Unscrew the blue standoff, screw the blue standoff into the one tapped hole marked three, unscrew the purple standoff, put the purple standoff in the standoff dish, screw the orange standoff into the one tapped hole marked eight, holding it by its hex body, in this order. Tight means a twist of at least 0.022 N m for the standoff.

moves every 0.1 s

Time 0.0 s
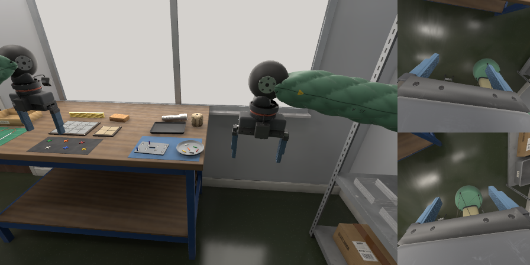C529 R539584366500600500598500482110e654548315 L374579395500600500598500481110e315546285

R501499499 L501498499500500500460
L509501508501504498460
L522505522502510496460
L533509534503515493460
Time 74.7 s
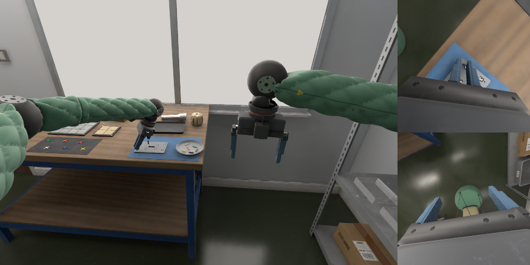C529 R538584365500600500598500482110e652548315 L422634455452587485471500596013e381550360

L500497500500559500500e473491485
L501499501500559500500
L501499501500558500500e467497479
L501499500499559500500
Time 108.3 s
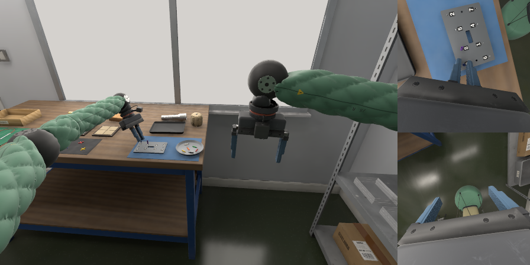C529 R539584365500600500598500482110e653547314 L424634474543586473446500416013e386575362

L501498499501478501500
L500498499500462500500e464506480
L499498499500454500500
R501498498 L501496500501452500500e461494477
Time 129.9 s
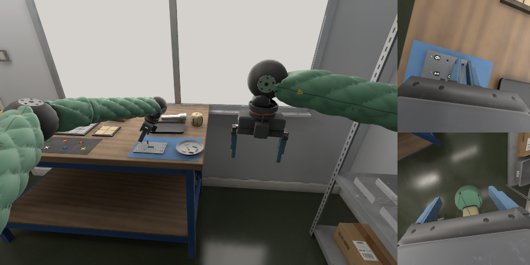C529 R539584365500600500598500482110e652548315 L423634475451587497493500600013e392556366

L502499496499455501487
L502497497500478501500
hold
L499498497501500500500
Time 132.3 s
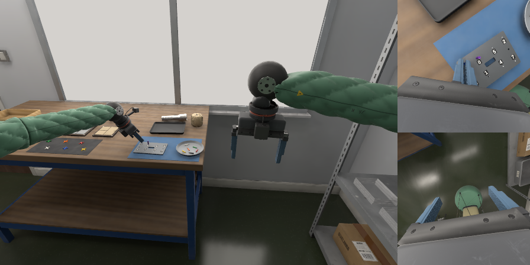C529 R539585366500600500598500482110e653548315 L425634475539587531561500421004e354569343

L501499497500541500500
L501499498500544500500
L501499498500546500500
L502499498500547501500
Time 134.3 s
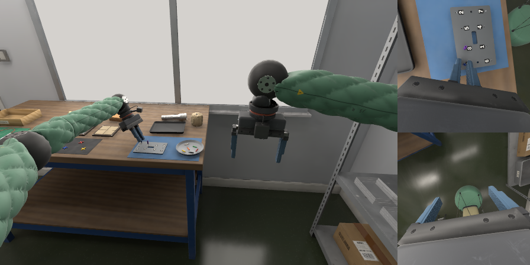C529 R539584365500600500598500482110e652548314 L425634474546587482463500407013e377576358

L499498499500452500500
R501498498 L501496501501450500500e461489475
R501499499 L502497501501454499500e471475481
L501496500501458499500e480474487
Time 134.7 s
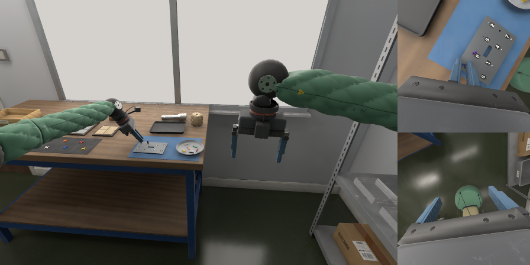C529 R539584365500600500598500482110e653548315 L425634475547587516531500405013e358570346

L499498500500460500500e489483493
R501500499 L499499499500462500500
L500497500500465500500
L499498499500466500500e504488504
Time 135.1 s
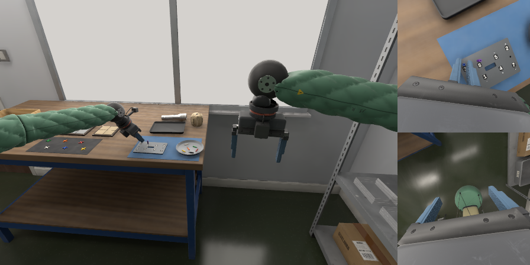C529 R539584366500600500598500482110e653548315 L425634475534587536573500431013e352562341

L501497499501466500500
L501497499501465500500e513489511
R501499499 L500498498500466500500e518487515
R500498499 L499498499500465500500
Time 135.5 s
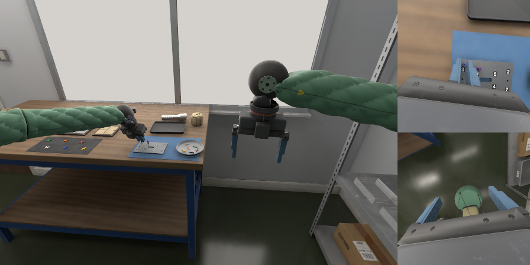C529 R539584366500600500598500481110e653548315 L424634475509587549598500481013e354555343

L499498499500462500500e526492520
L500499498500459500500
L500496499500454500500e539499528
L500498498500448500500e548503533
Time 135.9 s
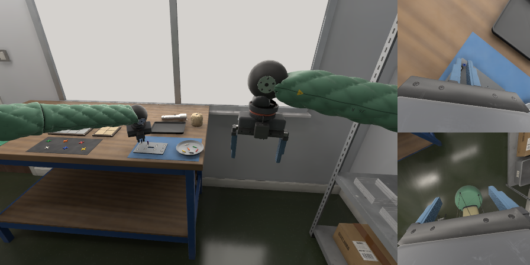C529 R539584366500600500598500482110e653548315 L424634475480587546591499541013e363551350

L501498497500445501500
L500498497499443501500e560510534
L500498497499443500500
L501498496500442500500e564517529
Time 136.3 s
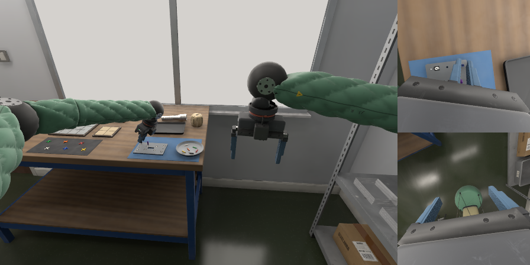C529 R539585365500600500598500482110e652548315 L423635475453587516533500595013e382554361

L501499495500442500500e565523527
L502496497500444500487e565526523
L502497496500458500500
L501499496500481501500
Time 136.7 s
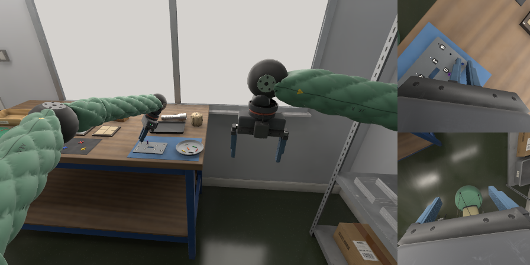C529 R538584365500600500598500481110e652548315 L423634474455587479457500590005e401559368

hold
L500499498500500500500
L500499499500515500500
L500499500500537500500
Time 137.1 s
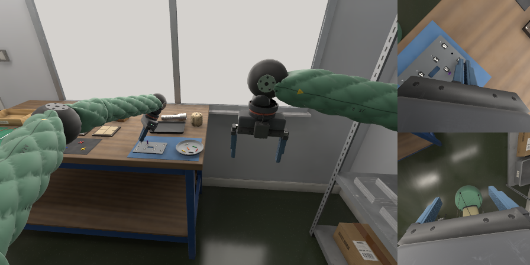C529 R538584365500600500598500482110e652547315 L423634474454587480461500592004e400559368

L499499500500552500500e468489489
L500499500499556500500
L500499500499557500500e462491483
L501499500499556499500
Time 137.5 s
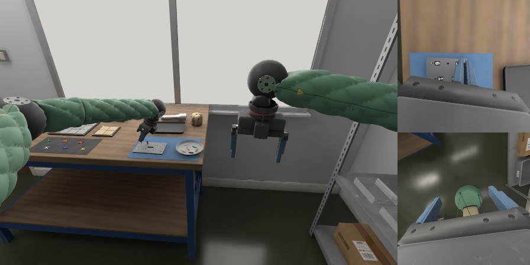C529 R538584365500600500598500482110e652548315 L423634475452586514529500596004e381552361

R501499499 L501499499499557499500e459500478
L501499499500557500500
L501499499500553500500e469502480
L501499499500547500500e479501486
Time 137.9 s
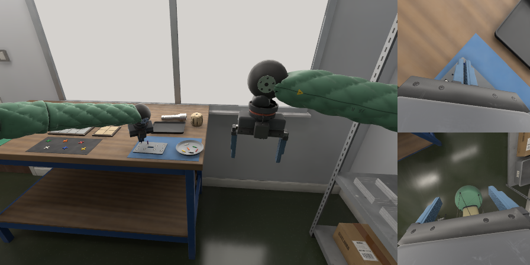C529 R539584366500600500598500482110e653548315 L424634475483586547594500535004e362550349

L501500499500543500500
L501500499500539500500
L500500499500536500500e494513497
L500500499500535501500
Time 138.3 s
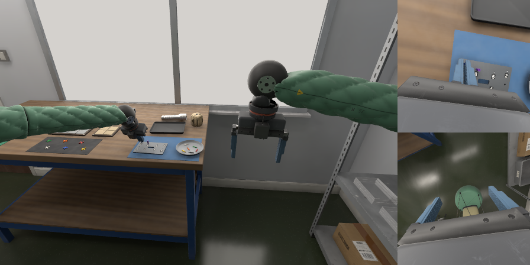C529 R539584366500600500598500482110e653548315 L425634475512586549597499477004e354553343

L500500499500534501500
L501500499500533501500
Re498503502 L501499499500534501500e508529507
L501499499500534500500e512539509
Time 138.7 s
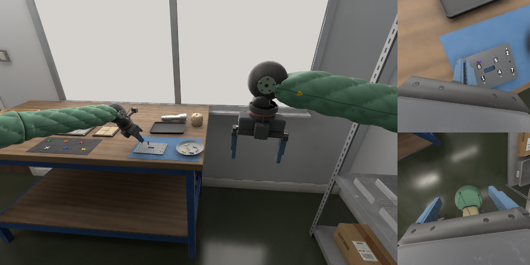C529 R539584366500600500598500482110e653548315 L425634475533587537575500434004e352560342

L501499499500537500500e518546512
L501499499501539500500e527545518
L501500498501542500500
L501500498500544500500
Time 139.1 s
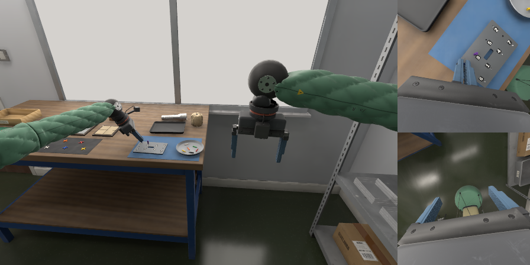C529 R539584366500600500598500482110e653547315 L425634475547587517534500406004e359575346

L501500498500546500500
L501500498500548500500
L501500498501547500500
L501499497501535500500
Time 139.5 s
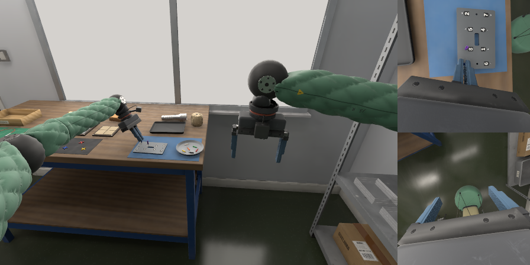C529 R539584366500600500598500482110e653547315 L425634474546586479458500409004e381577360

L501499497501516501500
hold
hold
L502499498500500500510
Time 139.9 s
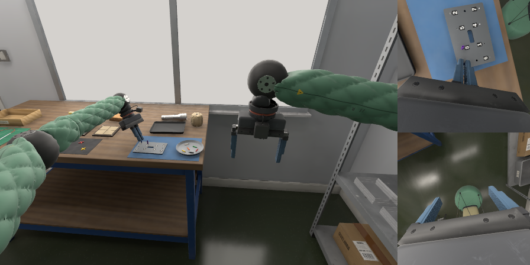C529 R539584365500600500598500482110e653547315 L424634474542587473446501416004e385576362

R501499499 L501499498499500500509
Le521498508
R501499499 L501497499500487501500
L501497500501468501500
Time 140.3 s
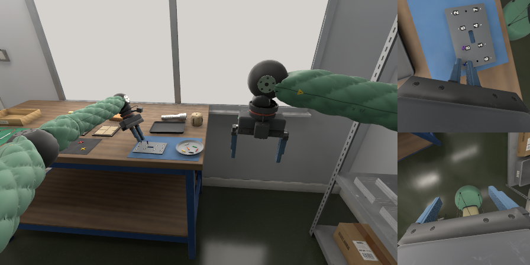C529 R539584365500600500598500482110e652547314 L425634474544586475451500413013e383575361

L499498499501456500500e456505476
R499498498 L499497499501452500500
L501496500500451500500e464488478
R502500500 L502497500500453499500e472475483
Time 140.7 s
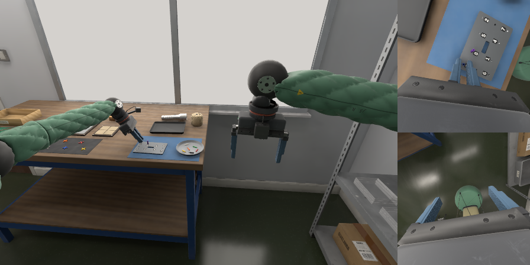C529 R539584365500600500598500482110e653547315 L425634474548587508517500401013e362573348

R503499499 L501497501501458499500e482475489
L500498500501460500500
L499498499500463500500
L499497499500465500500e500487500
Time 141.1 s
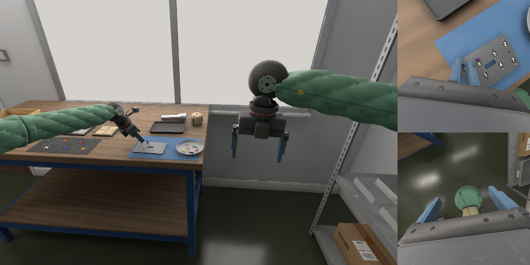C529 R539584366500600500598500482110e653547315 L425634475536587534569500428013e352563342

L499498499500466500500
R501499499 L501497499501466500500
L501498499501466500500e514489512
L501498499500465500500e519484515
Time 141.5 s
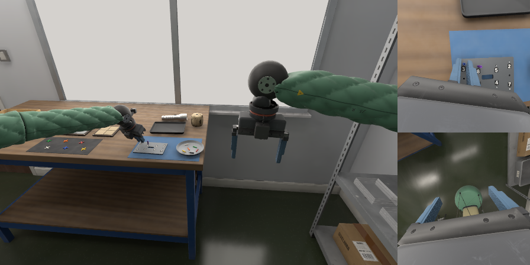C529 R539584366500600500598500482110e653548315 L424634475515587548595500470013e353557342

L500497499500464500500
L500497499500461500500
L499498498500459500500e530497522
L499498498500454500500
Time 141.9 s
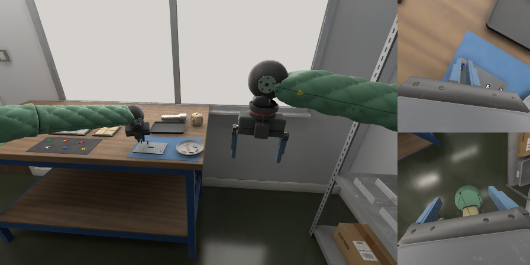C529 R539584366500600500598500482110e653548315 L424634475491587549598500518013e360552348

L499497498500447500500e548501532
L501498498500443501500
L501498497500443501500e560510534
L501499496499443500500
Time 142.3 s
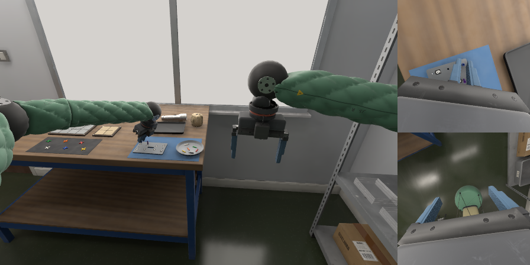C529 R539585366500600500598500482110e653548315 L423634475459587529558500582013e378552359

L500497497500444500500e562518528
L500498496500443500500
R500498498 L502497496500443500487
L502499496499460500500
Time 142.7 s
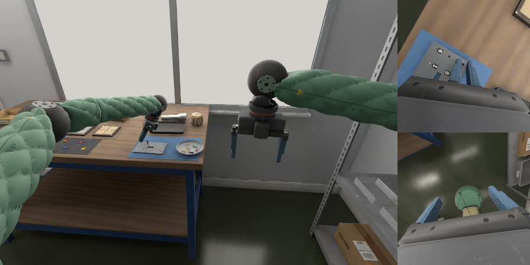C529 R539584365500600500598500481110e652547315 L423634474453587485469500595013e398559368

L502499497499482500500
hold
L500498498501501501500
L500498498501517501500e502497501
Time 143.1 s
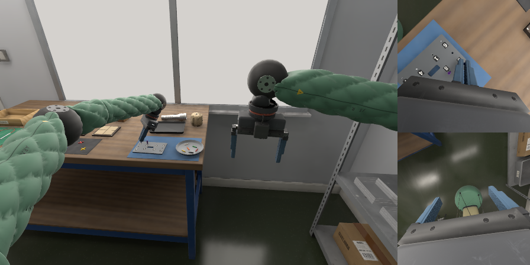C529 R538584365500600500598500482110e652547315 L423634474456587477454500589004e402561369

L500498499500539500500
L499498500499553499500e468488489
L499499500499557500500
L500499500500556500500e461492482
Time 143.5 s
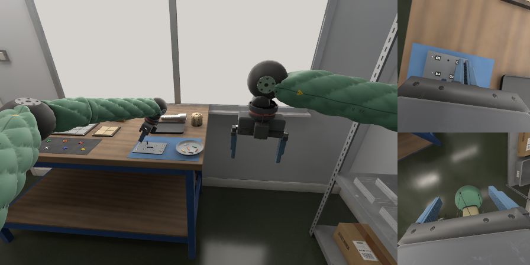C529 R538584365500600500598500482110e652547315 L423634474451586510520500598004e386554363

L501499500500557499500
R501499499 L501499500499556499500e461501479
L501499499499557500500
L501499499500552500500e471503482
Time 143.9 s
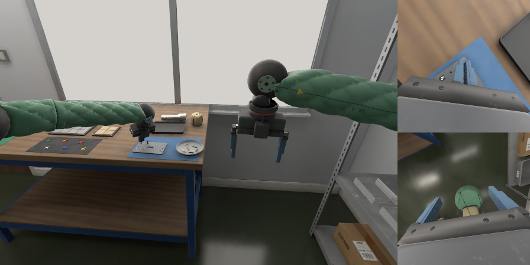C529 R539584366500600500598500482110e653547315 L424634475475587543587500550004e365551351

L501499499500546500500e479500485
L501499499500543500500
L501499499500539500500
L500499499500536500500e494513497
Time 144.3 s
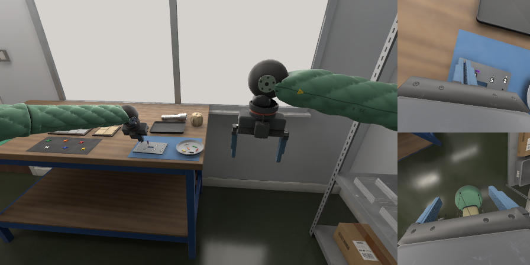C529 R539584366500600500598500482110e653547315 L424633475503586550600500495004e355552344

L500499499500534500500
L501499499500533501500
L501499499500534500500
Re497503503 L501499499500533500500e508530507
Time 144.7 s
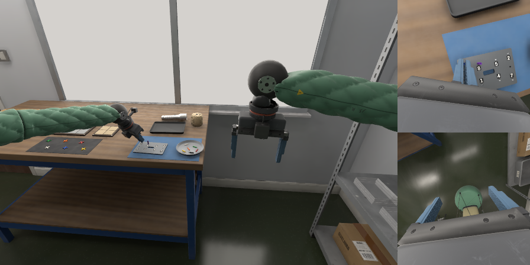C529 R539584366500600500598500482110e653548315 L425634475530587540581500441004e352558342

L501499499500533500500e512540509
L501499499500536500500e520547514
L501499499500540500500e529547518
L501499498500541500500
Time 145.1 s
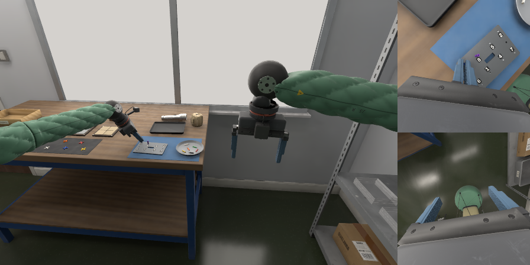C529 R539585366500600500598500482110e653548315 L425634475544587523546500411004e357574344

L501499497500544500500
L501499498501547500500
L501499498501548500500
L501499498500546501500e577496540
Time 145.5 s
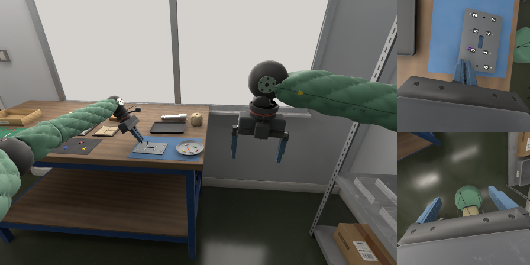C529 R539584366500600500598500482110e653548315 L425634474549586486473500404004e375578356

L501499498500532501500
L502499498501514501500
R499498498
R499498498
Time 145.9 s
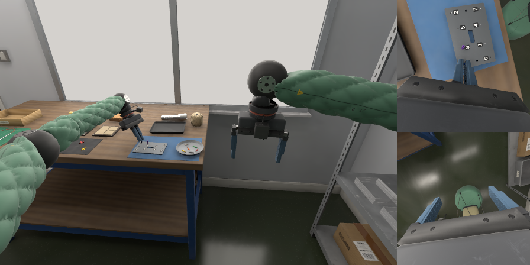C529 R538584365500600500598500481110e652547315 L424634474543586473446500416004e385576362

L502499498500500500510
R502499499 L501499498500500500509
hold
hold
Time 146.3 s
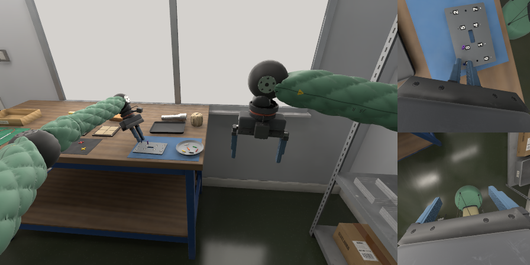C529 R539584365500600500598500481110e653547314 L425635474543586473446500416013e386576362

L500497498500499501500
R500498498 L500497498500486501500
L501497499500467500500e471507485
L499498499501455500500e455502476
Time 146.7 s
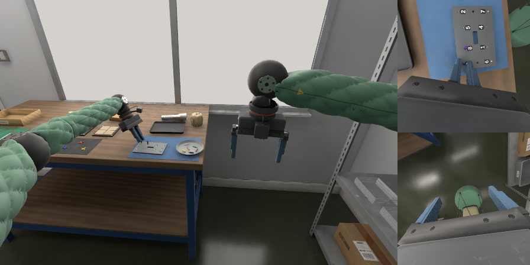C529 R539584365500600500598500482110e652547314 L424635474545587479458500409013e377577357

R500498498 L500496500501451500500
R501499499 L501496500501451500500e464485479
L502497500500454499500e473472484
L501496500500459499500
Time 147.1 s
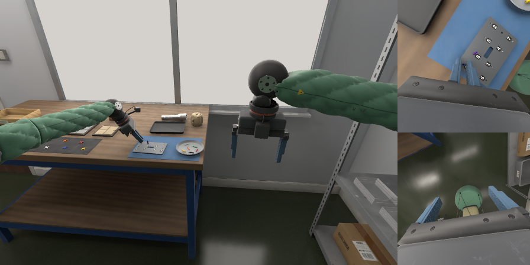C529 R539584366500600500598500482110e653547315 L425634475547587517534500406013e358569346

R502499499 L500497500500461500500e489486491
R500499499 L498498499501463500500
R500498498 L500498499501465500500e501487502
L500498499500465500500
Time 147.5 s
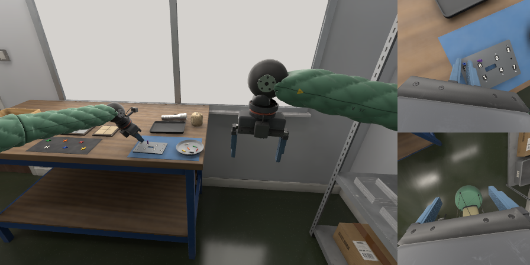C529 R539584366500600500598500482110e653547315 L424634475533587537574500433013e351561341

L501497499500466500500
L501497499500466500500e514487511
R501499499 L501498499500466500500e519484515
L499497499500464500500
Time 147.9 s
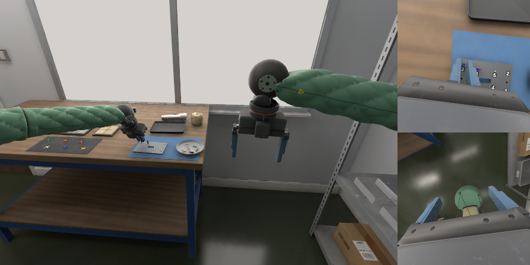C529 R539584366500600500598500482110e653547315 L424634475508587549599500483013e354554343

L499498498500460500500
L499498498500457500500e532499524
L500498499500453501500
L500497499500447501500e550499532
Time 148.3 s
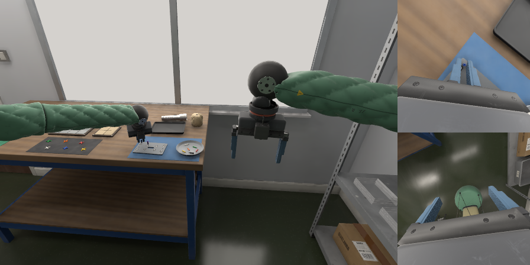C529 R539585366500600500598500482110e653548315 L424634475478587545590500544013e364552351

R501499499 L500499497500444500500
L501497497500442500500e559509532
L500498496499443501500
L501496497500442501500
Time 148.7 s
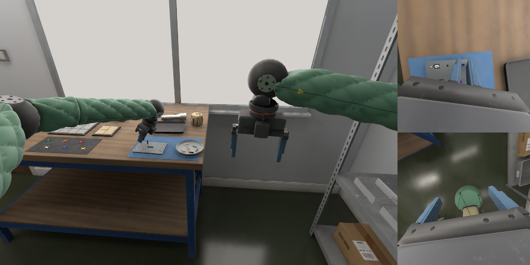C529 R539584365500600500598500482110e652547315 L423634475452587514528500596013e384552362

L501498496500442500500e565527527
L502499496500445500487e565527523
L502498496500462500500e551522517
L501498497500485500500
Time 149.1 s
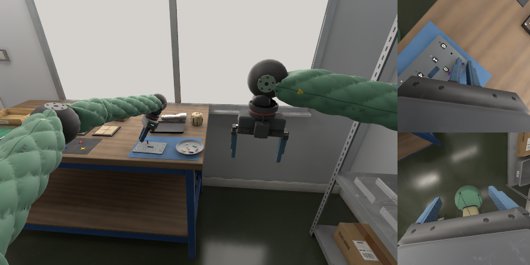C529 R539584365500600500598500482110e652547314 L423634474455587478456500590005e402560369

hold
L500498497500502501500
L501497499500519501500
L501498500500541500500e481491494
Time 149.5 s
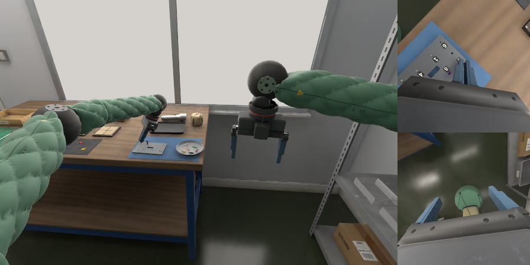C529 R539585365500600500598500482110e652547315 L423635474455586478457500590004e400560368

L500498500500554499500
L500497499500557499500e462490486
L500498500500557500500
L501498500500556500500e461496480
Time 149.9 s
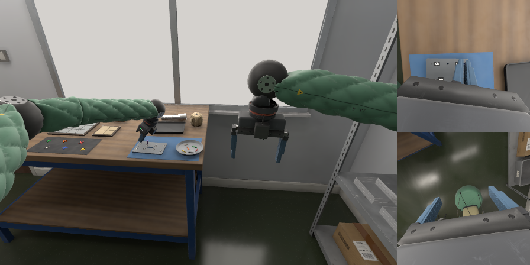C529 R539584365500600500598500482110e652547315 L423634474454586521543500590004e380552360

L501499500499556500500
L502498500499555499500e464503478
L501498500500552499500e470502481
L501498499500546500500e479503486
